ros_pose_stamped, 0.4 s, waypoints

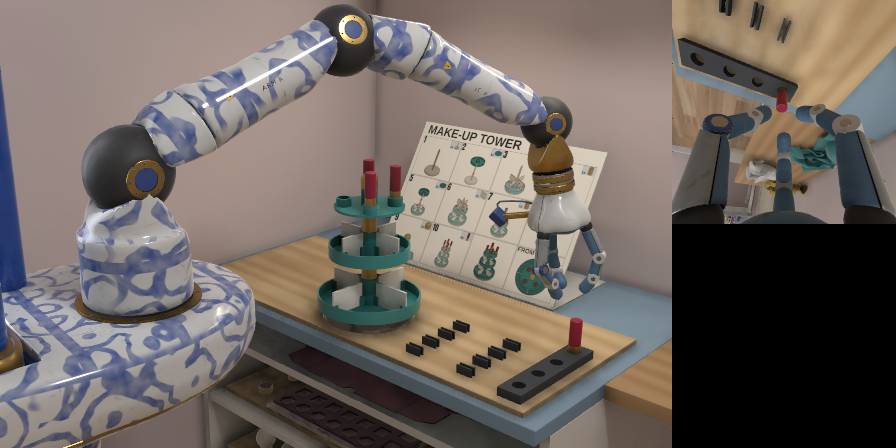R 658 -212 132, 10 -17 -98, 100 2 9, 33, tips 0 -25 147, 21 12 146, -21 12 147. Camera -367 -973 626, 58 76 -31, 79 -61 0
pose: {position: {x: 0.6584, y: -0.2121, z: 0.1318}, orientation: {x: 0.700, y: 0.707, z: -0.026, w: 0.093}}
gripper: {position: 0.0332}
thumb: {thumb_x: 0.0000, thumb_y: -0.0249, thumb_z: 0.1469}
index: {index_x: 0.0211, index_y: 0.0122, index_z: 0.1464}
middle: {middle_x: -0.0212, middle_y: 0.0122, middle_z: 0.1469}

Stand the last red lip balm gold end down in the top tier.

pose: {position: {x: 0.6647, y: -0.2293, z: 0.1005}, orientation: {x: 0.702, y: 0.705, z: -0.025, w: 0.102}}
thumb: {thumb_x: 0.0000, thumb_y: -0.0250, thumb_z: 0.1469}
index: {index_x: 0.0211, index_y: 0.0124, index_z: 0.1464}
middle: {middle_x: -0.0212, middle_y: 0.0123, middle_z: 0.1468}
